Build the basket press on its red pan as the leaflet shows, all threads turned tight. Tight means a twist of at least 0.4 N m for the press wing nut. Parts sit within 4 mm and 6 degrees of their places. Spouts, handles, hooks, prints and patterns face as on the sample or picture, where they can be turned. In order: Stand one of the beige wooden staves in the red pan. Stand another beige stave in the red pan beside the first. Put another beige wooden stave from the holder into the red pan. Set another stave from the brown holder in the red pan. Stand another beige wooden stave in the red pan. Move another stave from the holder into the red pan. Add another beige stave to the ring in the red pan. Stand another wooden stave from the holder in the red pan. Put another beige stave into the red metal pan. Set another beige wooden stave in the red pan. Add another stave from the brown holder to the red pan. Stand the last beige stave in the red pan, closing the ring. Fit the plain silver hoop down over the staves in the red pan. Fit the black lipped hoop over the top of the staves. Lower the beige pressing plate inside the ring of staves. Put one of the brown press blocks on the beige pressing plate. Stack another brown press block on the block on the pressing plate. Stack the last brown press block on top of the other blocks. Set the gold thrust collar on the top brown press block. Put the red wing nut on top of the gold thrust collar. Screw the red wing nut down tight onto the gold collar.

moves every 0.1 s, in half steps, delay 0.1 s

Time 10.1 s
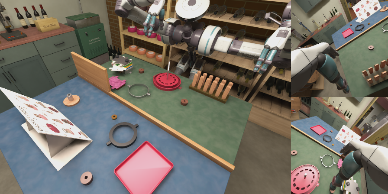C543 R517570477499600500438499422119t521486652i530630654m506630655e456557572 L648588406500600500563500578119t521514652i530370654m506370654e738609467

hold
Li499500500m500502500
Li497500500m500524498
Li494500500m500554482
Li493500499m502567454
Lm503549448
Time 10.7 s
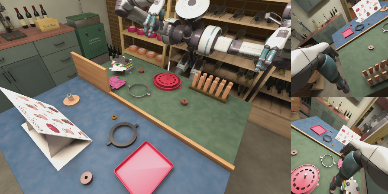C543 R517570477499600500438499422119t521486652i530630654m506630655e456557572 L648588406500600500563500578096t521514652i524372653m506424635e738609467

Lm502522462
hold
Lm500502492
Lm500500494
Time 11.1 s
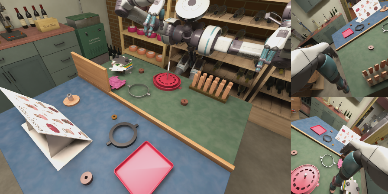C543 R517570477499600500438500422119t521486652i530630654m506630655e456557572 L648588406500600500563500578083t521514652i522375654m508446597e738609467

Ri499500500m500498500
Ri497500500m500476498
Ri494500500m501446482
Ri493500499m502433454
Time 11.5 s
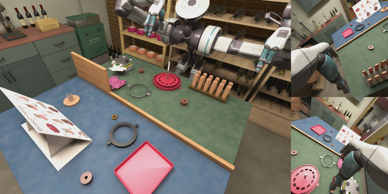C543 R517570477499600500438500422110t521486652i527630653m506603651e456557572 L648588406500600500563500578083t521514652i522375654m508446593e738609467

Rm502451448
Rm502478462
hold
Rm501498492
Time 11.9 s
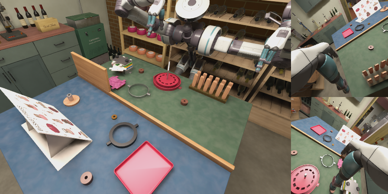C543 R517570477499600500438499422083t521486652i522625654m508554599e456557572 L648588406500600500563500578083t521514652i522375654m508446593e738609467

Rm500500494
hold
R504504498500500496500
R512512498500502492500
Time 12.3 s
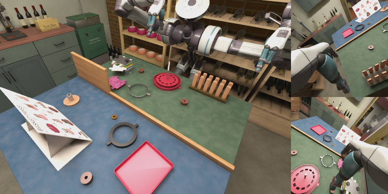C543 R518570477500600500438500422083t521486652i522625654m508554593e456557572 L648588406500600500563500578083t521514652i522375654m508446593e738609467

R520520496502502486500e498502502
R528524494502502480500e498502502
R538528494502504474500e498504500
R546536496504508468500e496510498
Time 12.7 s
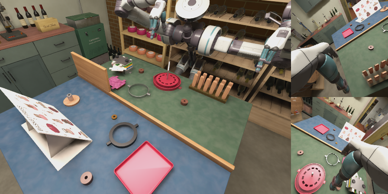C543 R524575476514599501437509423083t521486652i522625654m508554593e455558572 L648588406500600500563500578083t521514652i522375654m508446593e739609467

R554540496506510462500e494512498
R560540496510512454500e494514498
R568538500512516448500e494516496
R572538502516522444500e492518498
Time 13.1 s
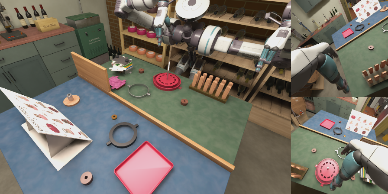C543 R538583476543590505437534430083t521486652i522625654m508554593e455560571 L648588406500600500563500578083t521514652i522375654m508446593e738609467

R578534504520526440500e492518498
R580528504526532436500e490520500
R582518504530538432500e492522496
R580504502536542428500e490522500
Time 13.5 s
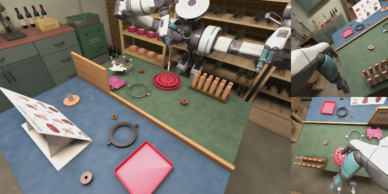C543 R556588476578562504447570452083t521486652i522625654m508554593e453564570 L648588406500600500563500578083t521514652i522375654m508446593e738609467

R576488500540546424500e490522504
R568468494544550424500e488520510
R556452490550552422500e490518512
R544440482554554420500e488518516
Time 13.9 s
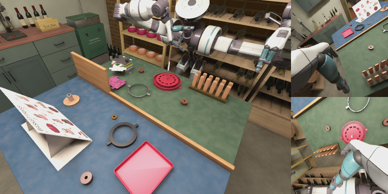C543 R571580475598515485483598493083t521486652i522625654m508554593e451567572 L648588406500600500563500578083t521514652i522375654m508446593e738609467

R530434476558556420500e488518518
R514434470564554420500e488518518
R498438464570552420500e488518518
R482446458574552418500e490520516
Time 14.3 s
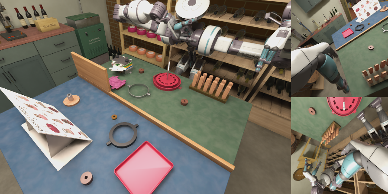C543 R575566467581480446542585532083t521486652i522625654m508554593e449570575 L648588406499600500563500578083t521514652i522375654m508446593e738609467

R470456456576550418500e488520520
R460470456578546420500e488520520
R452482454578542420500e492518514
R446496454578540420500
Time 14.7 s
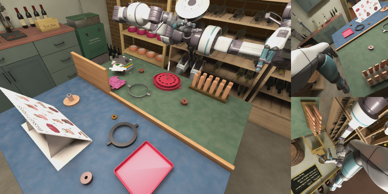C543 R566559456545485412588524541083t521486652i522625654m508554593e447572579 L648588406500600500563500578083t521514652i522375654m508446593e739609467

R444508458576538422500
R442520464574536424500
R442528468570534428500
R444536474564534432500
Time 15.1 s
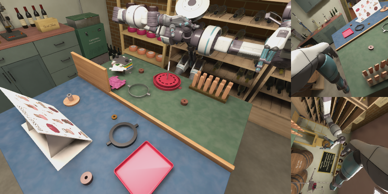C543 R553564448521519404590458511083t521486652i522625654m508554593e446575583 L648588406499600500563500578083t521514652i522375654m508446593e738609467

R448540480560532436500
R452546486556530440500e494510516
R456546490552528446500e496506514
R462544494546526452500e496510510
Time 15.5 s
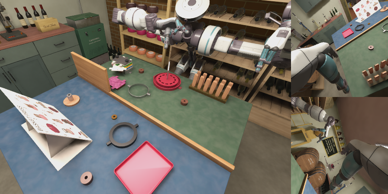C543 R543574445516550415563428470083t521486652i522625654m508554593e445577586 L648588406500600500563500578083t521514652i522375654m508446593e739609467

R468542496540524456500e496510508
R472540498534522462500e498504508
R478532502530520470500e496504508
R482528504524516476500e498504506
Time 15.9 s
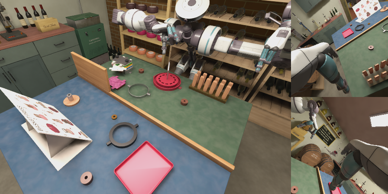C543 R537583445521566428535426443083t521486652i522625654m508554593e444578587 L648588406500600500563500578083t521514652i522375654m508446593e738609467

R486522504518512482500
R490516502512508488500
R494508500508504494500
R498504500
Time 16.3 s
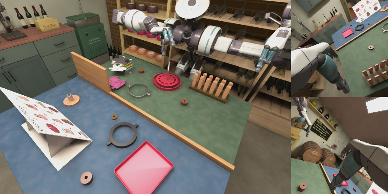C543 R535587446523571433524429433083t521486652i522625654m508554593e444579588 L648588406500600500563500578083t521514652i522375654m508446593e738609467

hold
hold
hold
R500520500t500502501i499498501 L496518498496498498500t500498501i499502501
R500542500t500505501i499494500 L492538498494496494500t500495501i499506500
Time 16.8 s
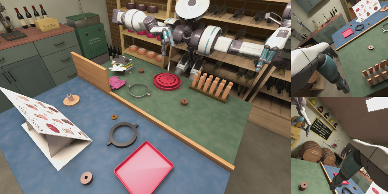C543 R535587446523571433524430433083t521486652i522625654m508554593e444578588 L648588406500600500563500578083t521514652i522375654m508446593e738609467

R500572500t500508501i500491500 L488562494490494490500t500492501i500509500
R502590500t500511501i500490500e484582486 L482580492486492488500t500489501i500510500
R502602498498502498500t500512501i500490500e486590490 L480598492482490486500t500488501i500510500
R502594498i500490500e490588490 L478604492482490486500i500510500
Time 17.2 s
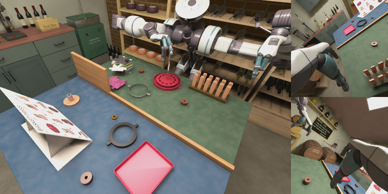C543 R535602446523571433524430433067t522497655i521614655m508554593e441595586 L645602404507599492559502581067t522503655i521386655m508446593e742612472

R502572502t500505499i500489500 L480598492482492486500t500495499i500511500
R502552500t500506499i500489500 L484588492486492488500t500494499i500511500
R502524500t500508499i500489500 L488564494488494492500t500492499i500511500
Rt499510500i500489500 L492544496492496494500t499490500i500511500
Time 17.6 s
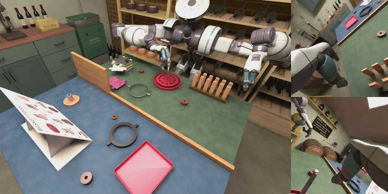C543 R536616446523570433522429434051t522506653i521600655m508554593e440606585 L642621402518597483554505584051t522494653i521399655m508446593e744613476

Rt500510500i501490500 L496520500t500490500i501511500
R500500500t500511500i500495500 L498506500t500489500i501511500
Rt500511500i500496500 Lt500489500i501511500
Rt500511500 Lt500489500i501511500
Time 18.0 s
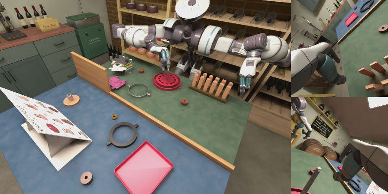C543 R536616446523570433523429434034t521518653i522591655m508554592e440606585 L641625402520596480553507585032t521482653i522413655m508446592e744613476

Rt500502500i501495500 Lt500490500i500505500
Ri500499500 Lt500490500i500504500 B500499500
Rt500501500 Lt500489500 B499497500
Ri500499500 Lt500498499i500505499 B498492500
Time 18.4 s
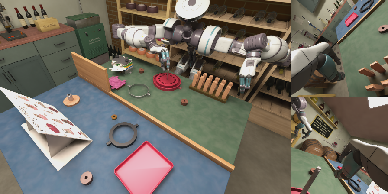C543 R536616446523570433523429434028t521523653i522588655m508554592e440606585 L641625402520596480553507584016t521470653i523420655m508446592e744613476

Rt501514498i502487497m500500498 Lt501489497i502514496m500500498 B496487500
Rt500501500i500501500m500500501 Lt500499500i500499500m500500501 B495483500
Rt500501500i499504500m500500501 Lt500498501i499496501m500500501 B494479500
Rt499496501 Lt500503501i499494502 B493475500
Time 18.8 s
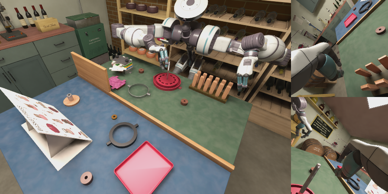C543 R532616450523570433523429434018t522530653i523583654m508554592e436606591 L638625407519596480553507584006t522462652i524427653m508446592e740613482

Lt500492498i501508498m500500498 B492472501
Lt500499500i500499500m501500500 B491469501
B490466500
Lm500500501 B489463500
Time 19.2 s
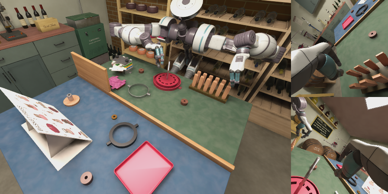C543 R525616460523570433523429434024t521527653i522589654m508554593e428606601 L631625417520596480553507585004t522460652i524426654m509446592e733613492

B489462500
B489461500
B488460500
B488460501
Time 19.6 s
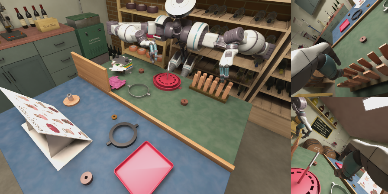C543 R516616474523570433523429434024t521527653i522589654m508554593e418606615 L621625430520596480553507585008t521462653i524422654m508446593e723613506

B489461501
B489462500
B489463500
B490465500
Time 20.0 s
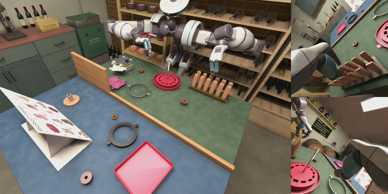C543 R506616488523570433523429434024t521527653i522589654m508554593e409606628 L611625444520596480553507585008t521462653i524422654m508446593e713613520

B491467500
B491470500
B492473501
B493477501
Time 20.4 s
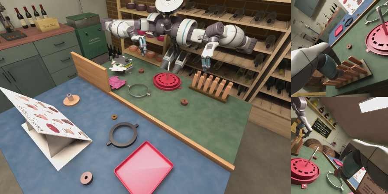C543 R498616499523570433523429434024t521527653i522589654m508554593e401606639 L603625456520596480553507585008t521462653i524422654m508446593e706613531

B495481500
R500500498 B496486500
B497490500
B498494500
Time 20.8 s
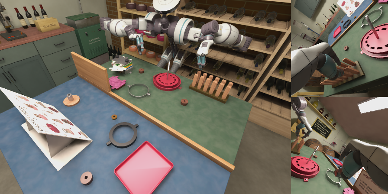C543 R493616505524570433523429434024t521527653i522589654m508554593e397606644 L599625462520596480553507585008t521462653i524422654m508446593e702613536

hold
hold
hold
L500516494
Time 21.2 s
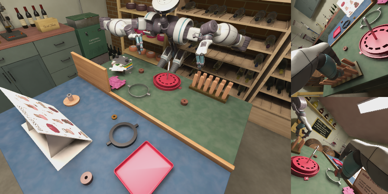C543 R493616506523570433523429434024t521527653i522589654m508554593e397606645 L599625463520596480553507585008t521462653i524422654m508446593e702613537

L500528490
L500538492
L500542496t500498500
L500542500t500495500i500503500
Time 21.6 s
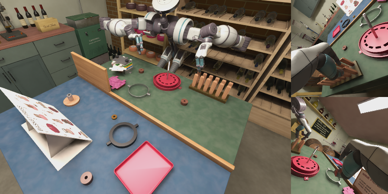C543 R493616506523570433523429434024t521527653i522589654m508554593e397606645 L599631461520596480553507585008t521462653i524422654m508446593e703614538

L500534500
L500518500t500496500i500504500
L500506500t500496500i501504500
Lt500496500
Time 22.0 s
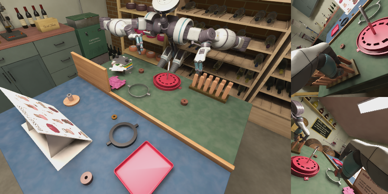C543 R493616506523570433523429434024t521527653i522589654m508554593e397606645 L599637461520596480553507585001t522457653i524426655m508446593e703615540

Lt500496500i501504500
Lt500497499i500503499
Lt501490496i501510496m500500497
Lt502484494i503517494m500501496
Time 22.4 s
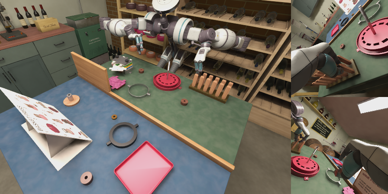C543 R493616506523570433523429434024t521527653i522589654m508554593e397606645 L599637461520596480553507585000t522455653i524427655m508446593e703615540

Lt502483494i503517494
Lm500500496
L500498500m500500496
L496480500m500500496
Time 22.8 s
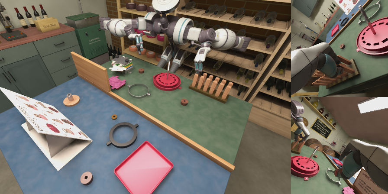C543 R493616506523570433523429434024t521527653i522589654m508554593e397606645 L599637461520596480553507585000t522454653i525429654m508446588e703615540

L490458500m500500496
L462438498
L430430496m500500496
L398436496
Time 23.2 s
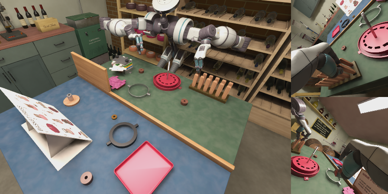C543 R493616506523570433523429434024t521527653i522589654m508554593e397606645 L594628461519596480553507585000t522454653i525429654m509446583e697612530

L380446494m500499497
L374452494
L374454494e392454398
L374454494m500499499e384460406
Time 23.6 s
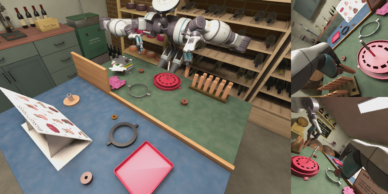C543 R493616506523570433523429434024t521527653i522589654m508554593e397606645 L570617460520596481553506585000t522454653i525429654m509445580e677602508

L374456496e380460416
L380458496e388462430
L392460496e394464444
L418470498498500500500
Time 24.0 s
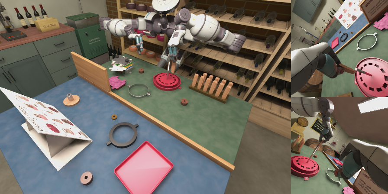C543 R493616506523570433523429434024t521527653i522589654m508554593e397606645 L544608458520596481553506585000t522454653i525429654m509444579e653594493

L444480498
L472488498
hold
hold
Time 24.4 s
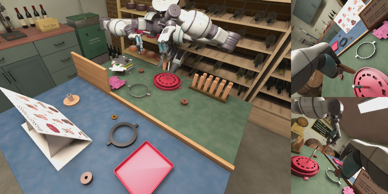C543 R493616506523570433523429434024t521527653i522589654m508554593e397606645 L534604458520596480553506585000t522454653i525429654m509444579e645591489

hold
hold
hold
L502524502498498502500
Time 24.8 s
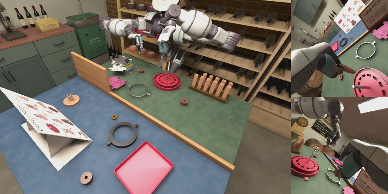C543 R493616506523570433523429434024t521527653i522589654m508554593e397606645 L534604458520596480553507585000t522454653i525429654m509444579e646591489

L506550502496496506500
L506576500
L504588500e520536504
L500590500500500500500e516536504
